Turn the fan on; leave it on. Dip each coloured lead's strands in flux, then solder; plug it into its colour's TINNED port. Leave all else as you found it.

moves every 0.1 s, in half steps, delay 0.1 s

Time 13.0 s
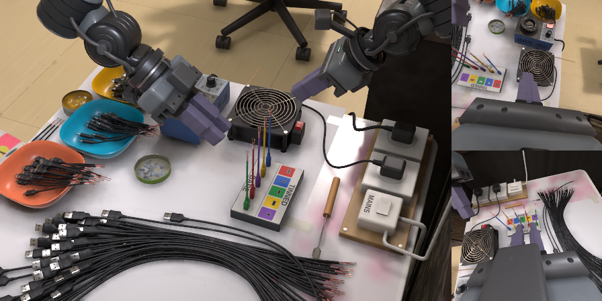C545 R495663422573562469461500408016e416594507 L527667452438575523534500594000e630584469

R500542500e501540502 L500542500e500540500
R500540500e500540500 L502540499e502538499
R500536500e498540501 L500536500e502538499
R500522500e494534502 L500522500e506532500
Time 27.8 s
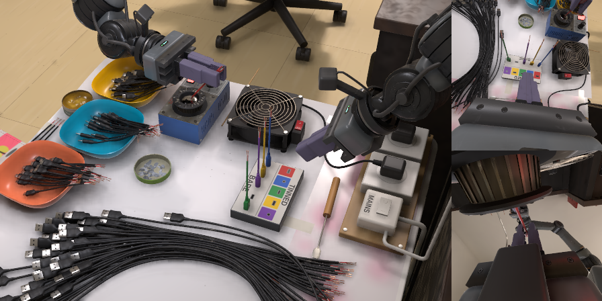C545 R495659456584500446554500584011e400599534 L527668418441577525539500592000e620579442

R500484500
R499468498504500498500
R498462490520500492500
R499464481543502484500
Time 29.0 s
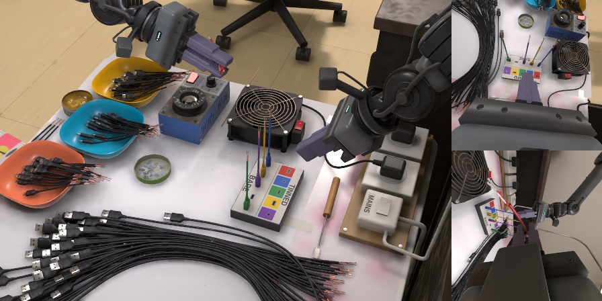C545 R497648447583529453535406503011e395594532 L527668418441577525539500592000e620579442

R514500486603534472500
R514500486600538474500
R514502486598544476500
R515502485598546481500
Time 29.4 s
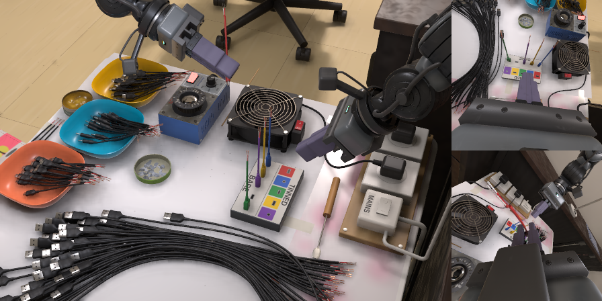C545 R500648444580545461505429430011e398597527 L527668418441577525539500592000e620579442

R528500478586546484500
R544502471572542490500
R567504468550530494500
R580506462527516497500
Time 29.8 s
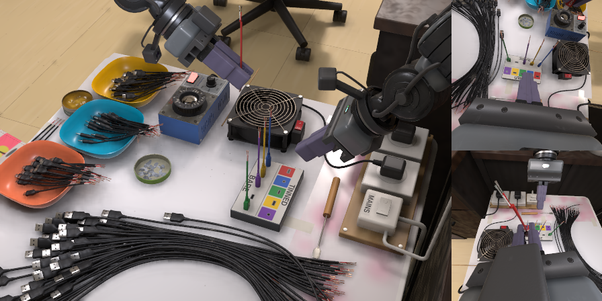C545 R506649439575558468470487406011e406603518 L527668418441577525539500592000e620579442

R571520468513508499500
R553532476504504500500
R530534488503502501500
R511530495
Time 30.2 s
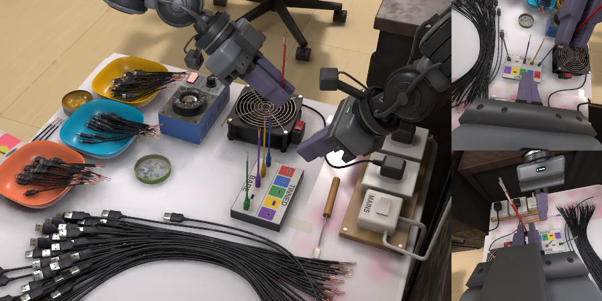C545 R522653432573561470462500407011e419610508 L527668417441577525539500592000e620579442

R502518499
R500506500
hold
hold
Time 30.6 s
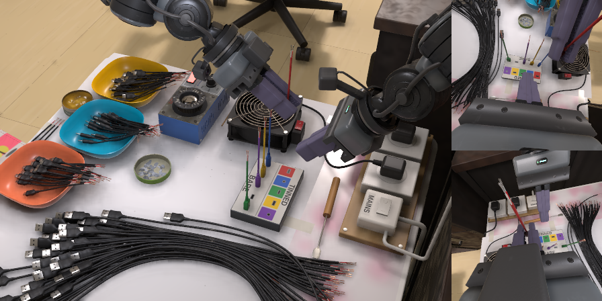C545 R523657431573562470462500408011e422611507 L527668418441577525539500592000e620579442

hold
hold
hold
R498514501
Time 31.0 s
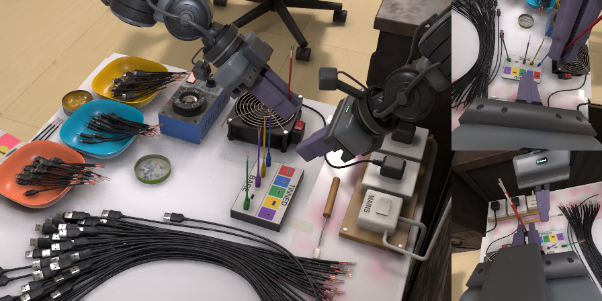C545 R523657431573562470462500408011e422611507 L527668418441577525539500592000e620579442

R499528498
R500538500
R500548500
R501568502
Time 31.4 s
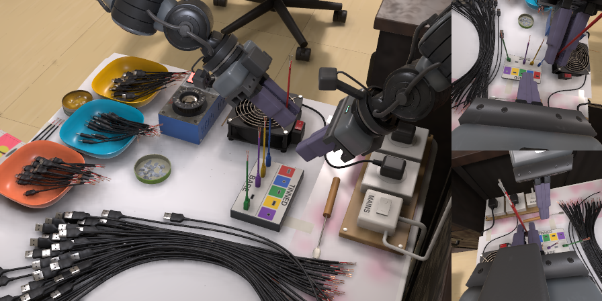C545 R523663431573562470462500408011e423612508 L527668418441577525539500592000e620579442

R503582501
R507578497
R513564495
R513544495
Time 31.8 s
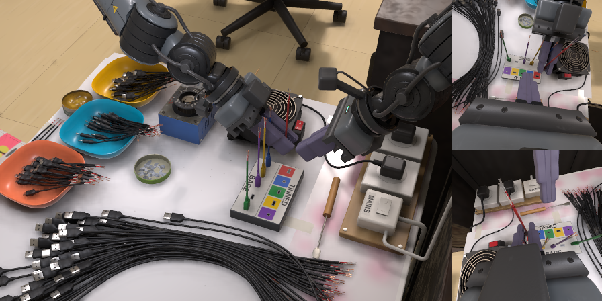C545 R524679431573562470462500408011e428615508 L527668418441577525539500592000e620579442

R507528497
R502514499
R498506501
hold
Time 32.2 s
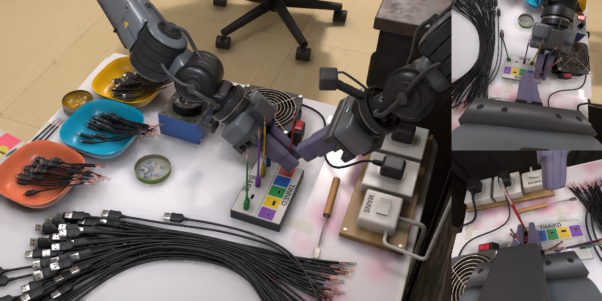C545 R526686430573562470462500408011e432616507 L527668418441577525539500592000e620579442

hold
hold
hold
hold
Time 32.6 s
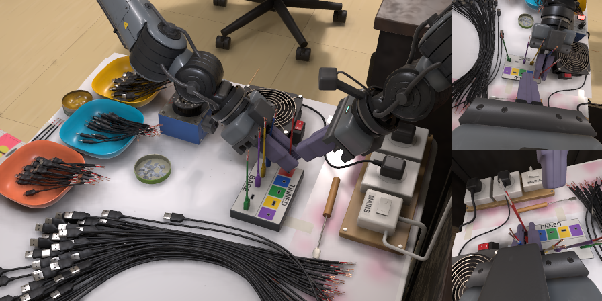C545 R525686430573562470462500408011e432616507 L527668418441577525539500592000e620579442

hold
hold
hold
hold
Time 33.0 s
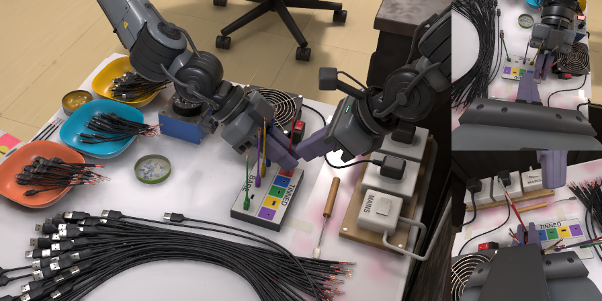C545 R525686430573562470462500408011e432616507 L527668418441577525539500592000e620579442

hold
hold
hold
hold
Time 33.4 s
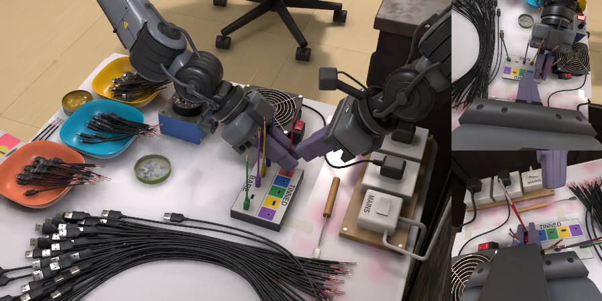C545 R525686430573562470462500408011e432616507 L527668418441577525539500592000e620579442

hold
hold
hold
hold
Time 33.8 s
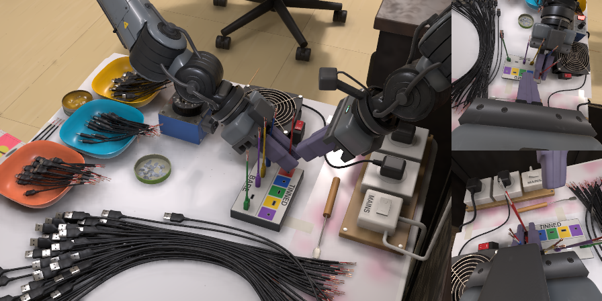C545 R525686430573562470462500408011e432616507 L527668418441577525539500592000e620579442

hold
hold
hold
hold
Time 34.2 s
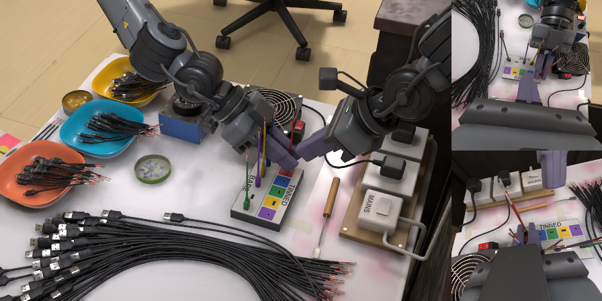C545 R525686430573562470462500408011e432616507 L527668418441577525539500592000e620579442

hold
hold
hold
hold
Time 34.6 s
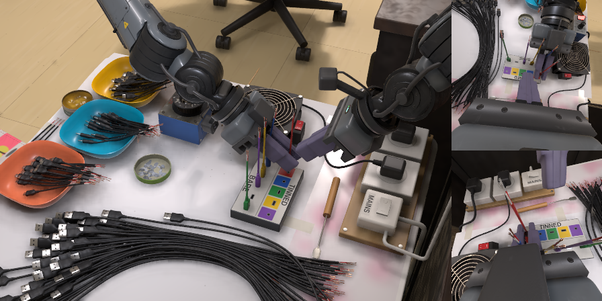C545 R525686430573562470462500408011e432616507 L527668418441577525539500592000e620579442

R502502499
R501504497
R501506497
R500510500
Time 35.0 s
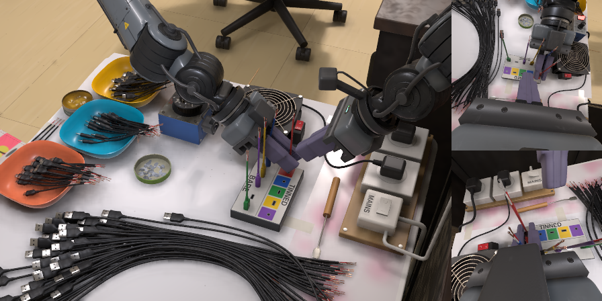C545 R526686430573562470462500408011e433616507 L527668418441577525539500592000e620579442

R500512500
R501514502
R501514502
hold
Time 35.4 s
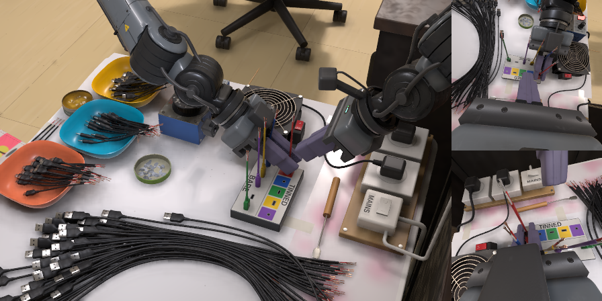C545 R526688430573561470462500408011e433616506 L527668418441577525539500592000e620579442

hold
R501516502
R501520502
R501518502
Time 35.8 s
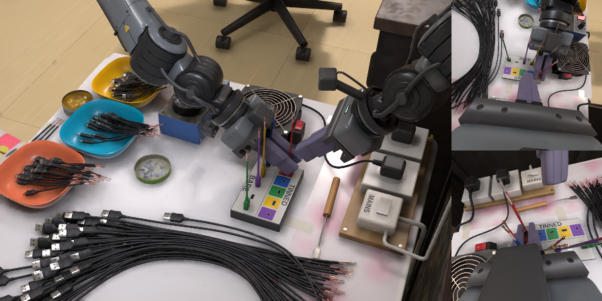C545 R526688430573561470462500408011e433616506 L527668418441577525539500592000e620579442

R501520502
hold
hold
R501514502
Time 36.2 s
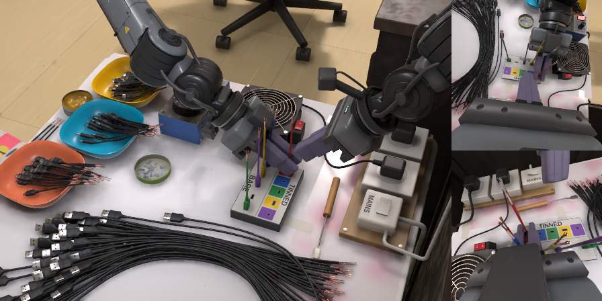C545 R526688430574561470462500407011e434616506 L526668418441577525539500592000e619579442

R501510502
R501504502
R501502502
R501500502
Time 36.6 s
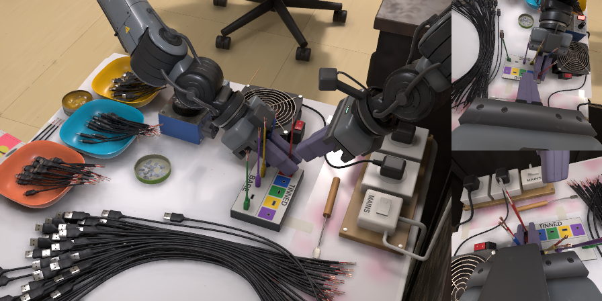C545 R526688430573562470462500408011e433616506 L527668417441577525539500592000e620579442

hold
hold
R501500502500500500510
R501500502500500500504
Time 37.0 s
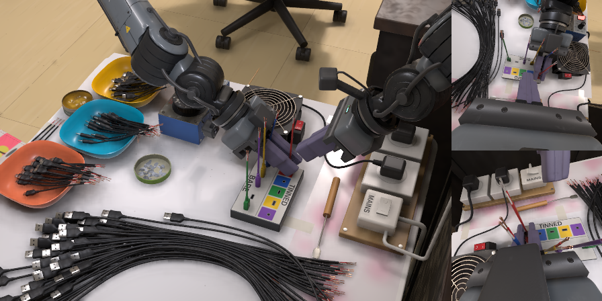C545 R526688430573562470462500408011e433616506 L527668417441577525539500592000e620579442

hold
hold
R498494501
R496482502
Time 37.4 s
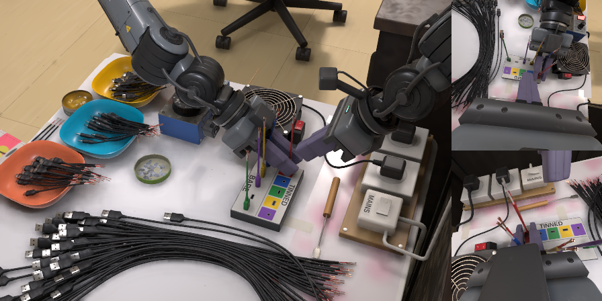C545 R526688430573562470462500408015e433616507 L527668418441577525539500592000e620579442

R491470504
R478464509e463488511
R459466517
R438476524
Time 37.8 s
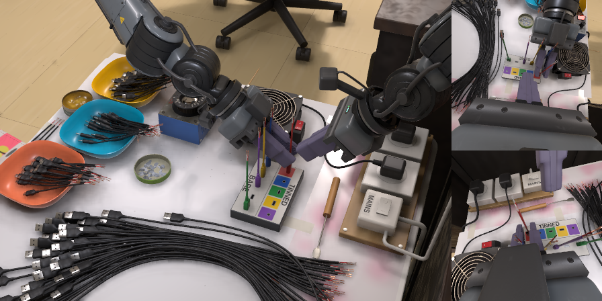C545 R524683431572562470461500408015e429615508 L527668418441577525539500592000e620579442

R433484515 L497506497
R438490487 L491518489
R446494453 L482536477
R455494428 L473554466
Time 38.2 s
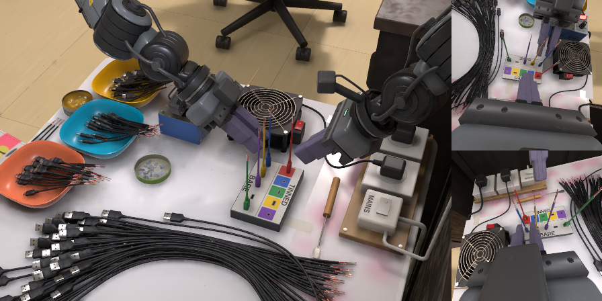C545 R510679434572562470462500408015e419611512 L526670417441576525539500592000e618580441

R462498420 L465562473
R468502424 L463560494
R478510442 L467552509
R498518468 L472540512
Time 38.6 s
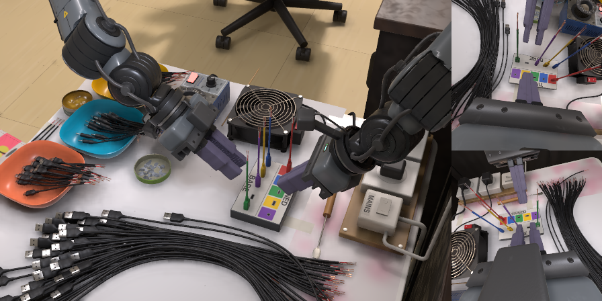C545 R501678417573562470462500408015e420608501 L519682412441576525539500592000e604586439

R510520487 L484528509e477504497
L493512505
hold
L500500500
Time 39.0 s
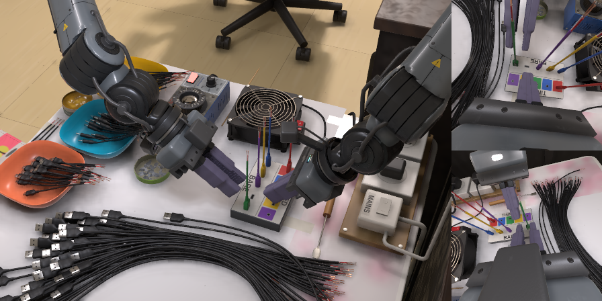C545 R501681412573562470462500408015e423608496 L515688414441577525539500592000e598588439

hold
hold
hold
R508510494 L496508500
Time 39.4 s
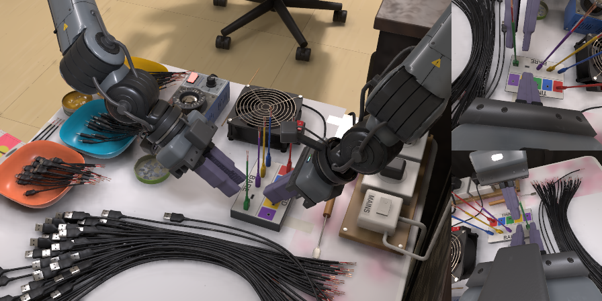C545 R501681412573562470462500408015e423608496 L515688414441577525539500592000e598588439

R516520491 L494516500
R521524489 L497520503e486502497
R521526489 L503520503e490498498
R518522490 L505522502
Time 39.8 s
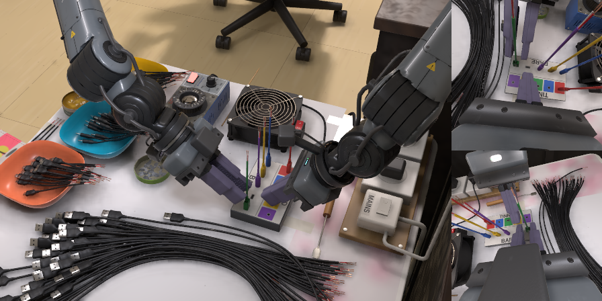C545 R504685411573562470462500408015e427609494 L514690414440576525539500592000e596588438

R509518496 L505524502498498496500
R504510498
hold
hold
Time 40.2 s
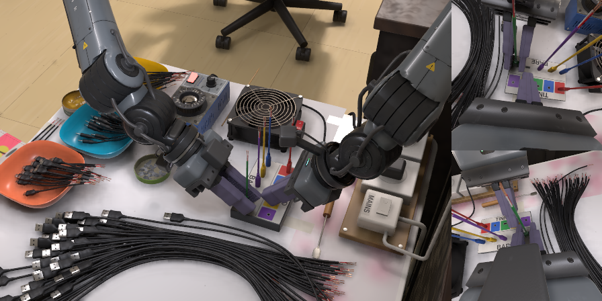C545 R507689409573562470462500408015e432609491 L514690414440575525539500592000e596587438

R499500503500500500485
R499500503
hold
hold
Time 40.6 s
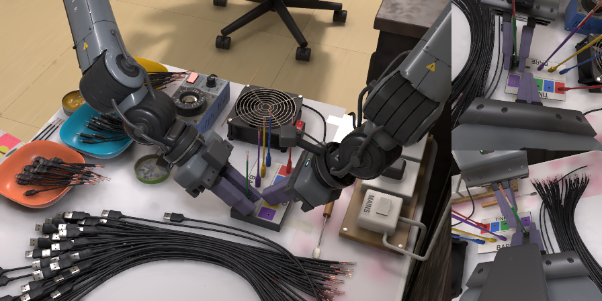C545 R507689409573562470462500408015e432609491 L514690414439575526539500592000e596587438

hold
hold
hold
hold
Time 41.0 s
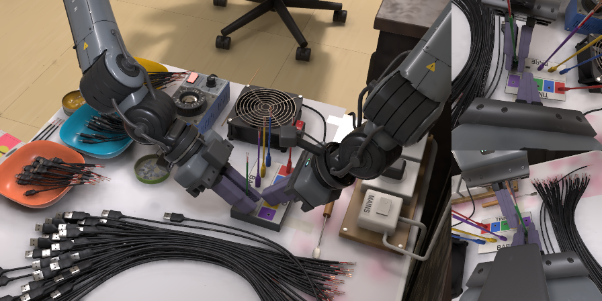C545 R507689409573562470462500408011e432609491 L514690414439575526539500592000e596587438

R498496501
R499494503
R499490503
R499486503
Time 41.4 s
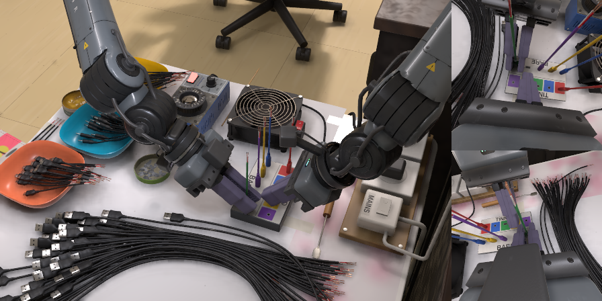C545 R507689409572562470462500408011e432609491 L514690414439575525539500592000e596587438

R499482503
R499480503
hold
hold
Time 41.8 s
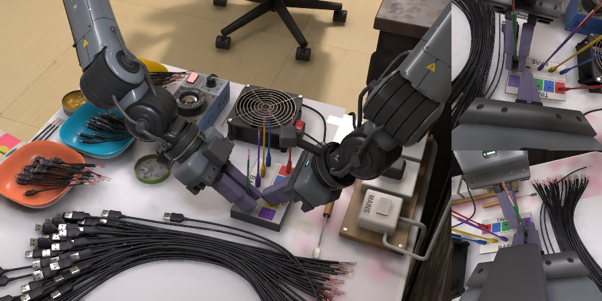C545 R507687409572562470461500408011e431609492 L514690414439575525539500592000e596587438

hold
hold
hold
R499500503
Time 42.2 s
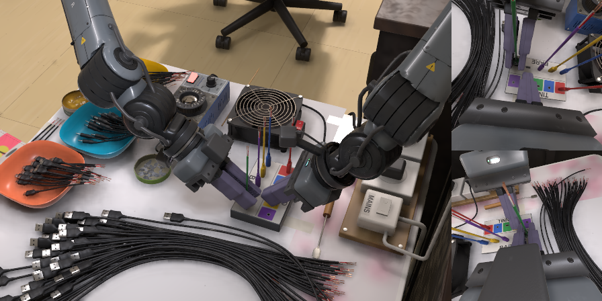C545 R507686409573562470462500408011e430609492 L514690414439575525539500592000e596587438

R500500504
hold
hold
hold
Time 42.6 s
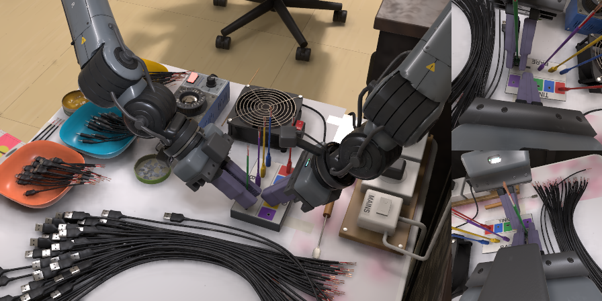C545 R507686410573562470462500408011e430609492 L514690414439575525539500592000e596587438

hold
hold
R493486503 L506512504
R485470506 L510500502
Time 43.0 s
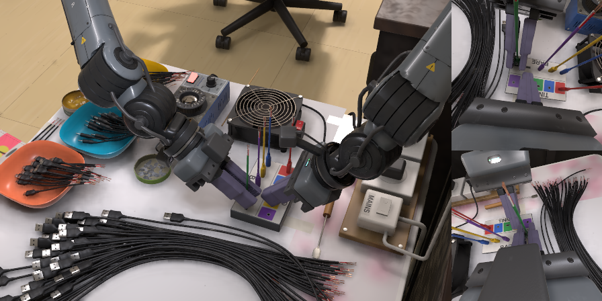C545 R507686410573562470462500408011e430609492 L514690414439575525539500592000e596587438

R468450516 L519482499
R453432522496496500500 L525462492
R435426527481488501500 L529454486
R427426528466480501500 L530452490
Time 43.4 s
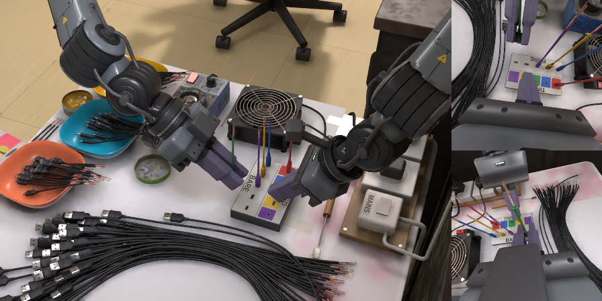C545 R500675413573562470463498407011e420607498 L517686413441577524538500593000e601585437

R428438534450472504500 L530452505
R434452540438466508500 L531454522
R443472550431464511500 L530458535
R447488555423464513500 L524462542
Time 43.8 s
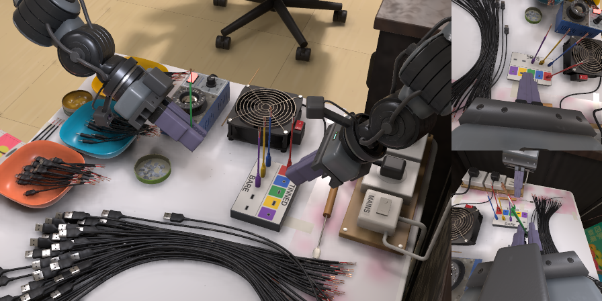C545 R485661420576554464482464408011e403599511 L524675414441577524538500593000e612578438

R448498556420466516500 L518470538
R448500556419470519500 L513478527
R447500555417474519500 L506488515
R447498555416476522500
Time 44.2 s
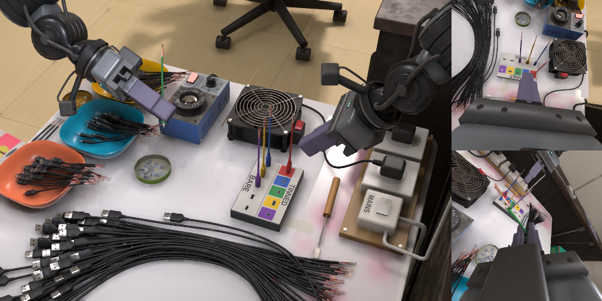C545 R473659433581540457510418443011e394591524 L528668422441577524538500593000e622575441

R448498556417480524500
R450498556418484526500
R450500556416486528500
R450500556415490529500
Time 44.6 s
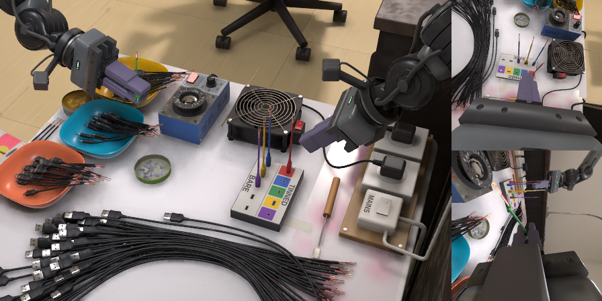C545 R462659445582525449532405505011e389584534 L529668422441577524538500593000e623575441

R450500556415494531500
R450500556416496533500
R449502554419498534500
R450508551423502534500
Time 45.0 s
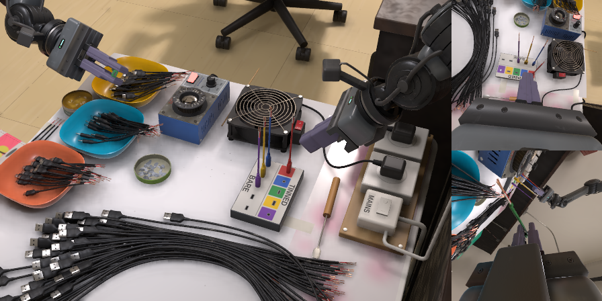C545 R450658458581510442550438560011e387581541 L529668422441577524538500593000e623575441

R456522544435502531500
R464538539450500530500
R472548527466500523500
R480550515480502515500
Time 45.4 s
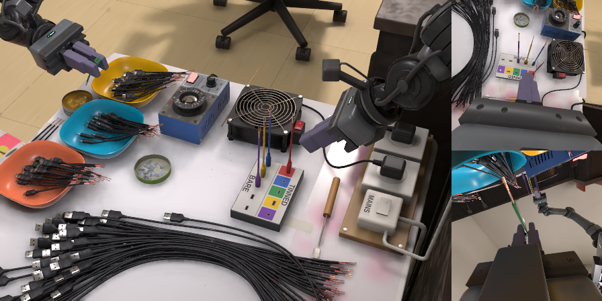C545 R440663468580501440560488579011e390585544 L529668422441577524538500593000e623575441

R492544506490500506500
R498534501
R499518498
hold
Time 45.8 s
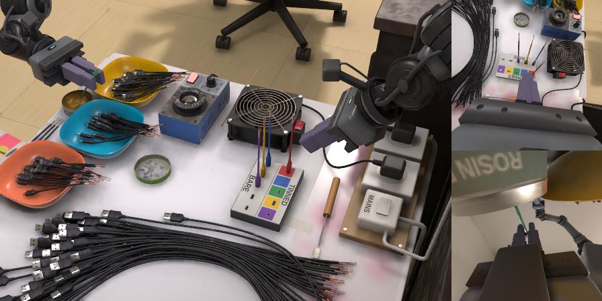C545 R438672470580499440560500580011e396593543 L529668422441577524538500593000e623575441

hold
hold
hold
hold
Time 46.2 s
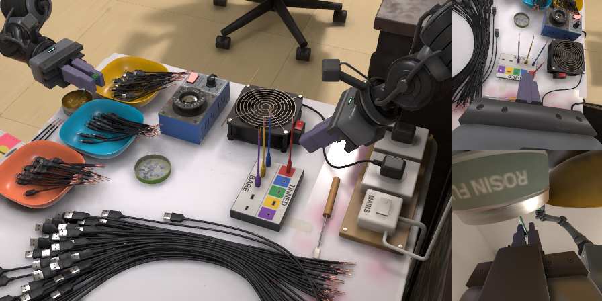C545 R437673470580500439561500580011e396593543 L529668422441577524538500593000e623575441

R502500499
R501500497
hold
R500500500
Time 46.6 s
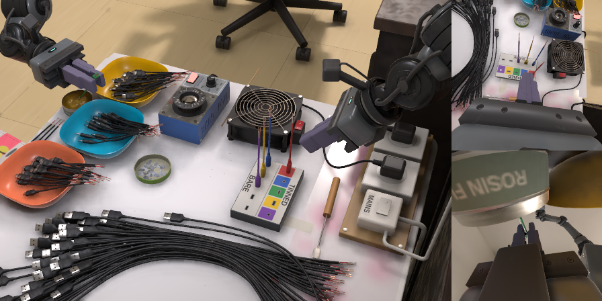C545 R438673470580500439561500580011e396593543 L529668422441577524538500593000e623575441

hold
hold
hold
R500496500
